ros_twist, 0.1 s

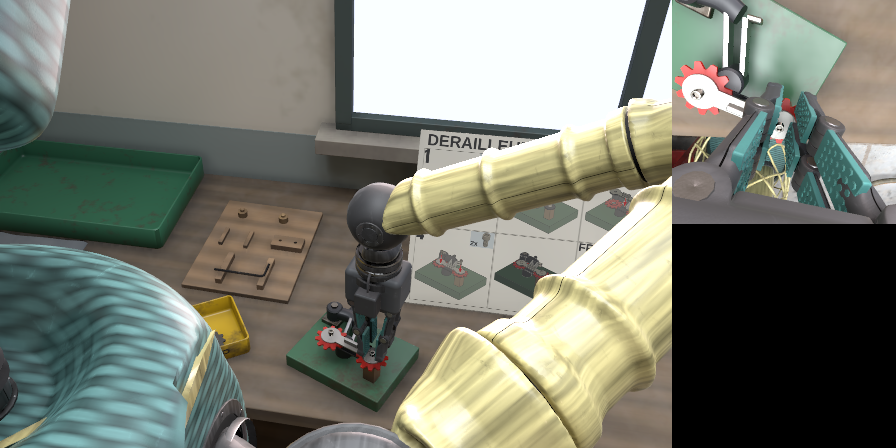R 550 -194 97, 0 0 -100, -28 -96 0, 15. Camera -182 -251 897, 77 12 -62, 15 -99 -1

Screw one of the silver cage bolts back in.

twist: {linear: {x: 0.002, y: 0.015, z: -0.004}, angular: {x: -0.01, y: 0.00, z: 1.08}}
gripper: {position: 0.000}
